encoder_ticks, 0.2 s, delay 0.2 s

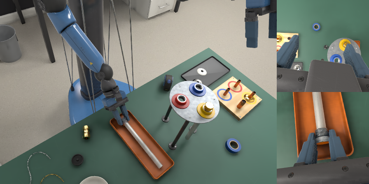R joints -11 -16 71 -36 -17 -134, 403 -194 24, 67 -5 -74, -8 -100 0, 27. L joints -11 28 111 1 -105 0, 637 104 490, 56 -12 -82, -20 -98 1, 94. Torso joints 845. Base. Camera 725 -541 859, -37 48 -79, 68 72 12
1925,1867,2859,1634,1850,528,27,1921,2371,3309,2054,859,2050,94,845,0,0,2048

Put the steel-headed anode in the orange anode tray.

1923,1866,2860,1634,1849,530,56,1921,2371,3309,2054,859,2050,94,845,0,0,2048
